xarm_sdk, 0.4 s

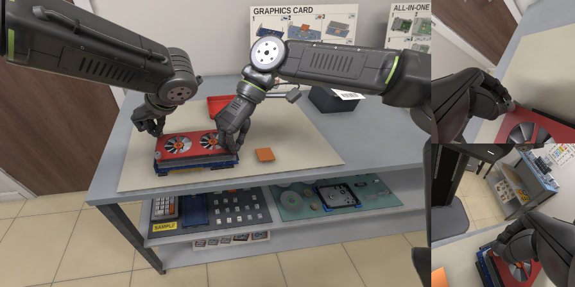R 434 -94 69, 0 0 -100, -53 85 0, 0, tips 23 37 101, 19 44 106, 4 44 104, -9 36 47, -18 35 42. L 512 88 67, 0 0 -100, -58 -82 0, 0, tips 6 -37 103, 19 -48 104, 5 -45 105, -8 -36 47, -18 -35 42. Base. Camera 130 -10 387, 70 -10 -70, -14 -99 0
right.set_servo_cartesian([433.7, -94.4, 68.9, -180.0, -0.3, -147.9])
right.set_gripper_position(0)
right.move_thumb(23.4, 37.5, 101.1)
right.move_index(19.4, 44.1, 105.6)
right.move_middle(4.2, 44.0, 104.0)
right.move_ring(-8.7, 36.0, 46.8)
right.move_little(-18.3, 35.3, 42.3)
left.set_servo_cartesian([512.5, 87.6, 67.1, -180.0, -0.3, -35.2])
left.set_gripper_position(0)
left.move_thumb(6.0, -37.2, 102.6)
left.move_index(19.2, -47.6, 103.9)
left.move_middle(5.3, -44.7, 105.1)
left.move_ring(-8.2, -36.1, 46.8)
left.move_little(-18.4, -35.5, 42.5)
base.move(0.0, 0.0, 0.0)

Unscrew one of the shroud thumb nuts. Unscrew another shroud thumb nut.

right.set_servo_cartesian([438.7, -95.3, 65.7, -180.0, -0.4, -148.4])
right.set_gripper_position(217)
right.move_thumb(15.9, 21.4, 104.9)
right.move_index(20.5, 56.1, 106.6)
right.move_middle(5.1, 57.0, 105.6)
right.move_ring(-8.4, 34.0, 52.6)
right.move_little(-17.5, 33.3, 47.1)
left.set_servo_cartesian([516.3, 84.0, 66.8, -179.9, -0.2, -35.4])
left.set_gripper_position(209)
left.move_thumb(12.9, -21.6, 104.7)
left.move_index(20.3, -57.1, 105.8)
left.move_middle(5.7, -56.2, 106.0)
left.move_ring(-8.2, -34.0, 51.9)
left.move_little(-17.4, -32.5, 49.3)
base.move(0.2, 0.0, 0.0)
